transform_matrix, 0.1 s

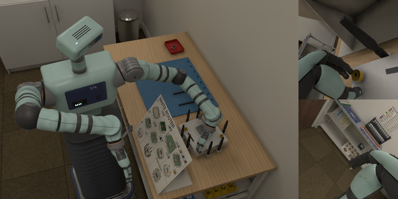R 478 41 348, 0 0 -100, 100 0 0, 81, tips 13 -10 103, 18 89 104, 3 90 105. L 366 508 64, 7 4 -100, -56 83 -1, 28, tips 13 -20 104, 18 -61 106, 4 -61 105. Base. Camera 1029 -122 1405, -61 28 -74, 40 92 2
right matrix: -0.001 1.000 0.000 0.478 1.000 0.001 0.001 0.041 0.001 0.000 -1.000 0.348; gripper: 0.081; thumb: 0.013 -0.010 0.103; index: 0.018 0.089 0.104; middle: 0.003 0.090 0.105
left matrix: -0.824 -0.562 0.071 0.366 -0.561 0.827 0.036 0.508 -0.079 -0.010 -0.997 0.064; gripper: 0.028; thumb: 0.013 -0.020 0.104; index: 0.018 -0.061 0.106; middle: 0.004 -0.061 0.105
base: 0.000 0.000 0.000

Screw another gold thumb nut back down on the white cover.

right matrix: -0.001 1.000 0.000 0.477 1.000 0.001 0.001 0.041 0.001 0.000 -1.000 0.349
left matrix: -0.825 -0.561 0.072 0.352 -0.560 0.828 0.037 0.508 -0.080 -0.009 -0.997 0.065; gripper: 0.030; thumb: 0.013 -0.018 0.104; middle: 0.004 -0.060 0.105
